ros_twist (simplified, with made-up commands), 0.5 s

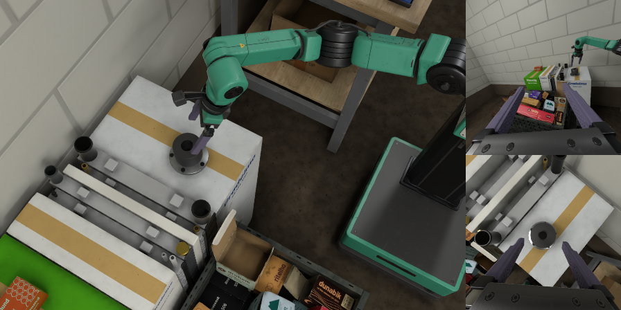R 384 -647 833, 20 -29 -94, -82 -57 0, 80. L 414 99 1013, 40 -91 -11, -92 -39 -11, 80. Camera 819 -305 1878, -37 -20 -91, -49 87 1

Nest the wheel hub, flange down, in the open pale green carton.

right_twist: {linear: {x: 0.019, y: -0.025, z: -0.104}, angular: {x: 0.00, y: 0.00, z: 0.00}}
right_gripper: {position: 0.080}
left_twist: {linear: {x: 0.000, y: 0.000, z: 0.000}, angular: {x: 0.00, y: 0.00, z: 0.00}}
left_gripper: {position: 0.080}
